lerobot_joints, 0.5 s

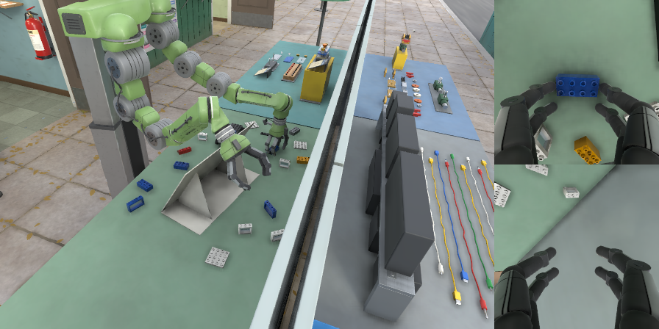R joints 32 -8 64 78 148 104 85, 563 -500 278, 63 -39 -67, 73 59 34, 60, tips 18 -38 146, 18 38 147, -18 38 147, -18 -38 147. L joints -15 45 9 38 37 -112 -73, 645 46 24, 0 0 -100, 57 82 0, 64, tips 18 41 146, 18 -39 146, -18 -39 146, -18 39 146. Torso joints 725. Base. Camera 573 -1213 880, -4 79 -61, 100 9 5
{"right_j1.pos": 32.2, "right_j2.pos": -8.2, "right_j3.pos": 64.3, "right_j4.pos": 78.0, "right_j5.pos": 147.6, "right_j6.pos": 103.9, "right_j7.pos": 84.9, "right_grip.pos": 48, "right_thumb_x.pos": 18.4, "right_thumb_y.pos": -38.3, "right_thumb_z.pos": 146.5, "right_index_x.pos": 18.4, "right_index_y.pos": 37.7, "right_index_z.pos": 146.6, "right_middle_x.pos": -18.4, "right_middle_y.pos": 37.7, "right_middle_z.pos": 146.6, "right_ring_x.pos": -18.4, "right_ring_y.pos": -37.8, "right_ring_z.pos": 146.5, "left_j1.pos": -15.0, "left_j2.pos": 44.7, "left_j3.pos": 9.3, "left_j4.pos": 38.0, "left_j5.pos": 36.7, "left_j6.pos": -112.2, "left_j7.pos": -73.2, "left_grip.pos": 51, "left_thumb_x.pos": 18.4, "left_thumb_y.pos": 41.1, "left_thumb_z.pos": 146.1, "left_index_x.pos": 18.4, "left_index_y.pos": -39.2, "left_index_z.pos": 146.0, "left_middle_x.pos": -18.4, "left_middle_y.pos": -39.1, "left_middle_z.pos": 146.2, "left_ring_x.pos": -18.4, "left_ring_y.pos": 38.9, "left_ring_z.pos": 146.2, "t1.pos": 725.4, "forward.pos": 0.0, "left.pos": 0.0, "turn_left.pos": 0.0}

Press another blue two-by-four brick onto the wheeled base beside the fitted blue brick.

{"right_j1.pos": 32.2, "right_j2.pos": -8.2, "right_j3.pos": 64.3, "right_j4.pos": 78.0, "right_j5.pos": 147.6, "right_j6.pos": 103.9, "right_j7.pos": 84.9, "right_grip.pos": 48, "right_thumb_x.pos": 18.4, "right_thumb_y.pos": -38.5, "right_thumb_z.pos": 146.5, "right_index_x.pos": 18.4, "right_index_y.pos": 38.0, "right_index_z.pos": 146.6, "right_middle_x.pos": -18.4, "right_middle_y.pos": 38.0, "right_middle_z.pos": 146.6, "right_ring_x.pos": -18.4, "right_ring_y.pos": -38.1, "right_ring_z.pos": 146.6, "left_j1.pos": -15.0, "left_j2.pos": 45.0, "left_j3.pos": 8.4, "left_j4.pos": 37.6, "left_j5.pos": 35.7, "left_j6.pos": -110.3, "left_j7.pos": -74.2, "left_grip.pos": 52, "left_thumb_x.pos": 18.4, "left_thumb_y.pos": 39.9, "left_thumb_z.pos": 146.3, "left_index_x.pos": 18.4, "left_index_y.pos": -37.5, "left_index_z.pos": 146.3, "left_middle_x.pos": -18.4, "left_middle_y.pos": -38.1, "left_middle_z.pos": 146.5, "left_ring_x.pos": -18.4, "left_ring_y.pos": 37.9, "left_ring_z.pos": 146.5, "t1.pos": 725.4, "forward.pos": 0.1, "left.pos": 0.0, "turn_left.pos": 0.0}
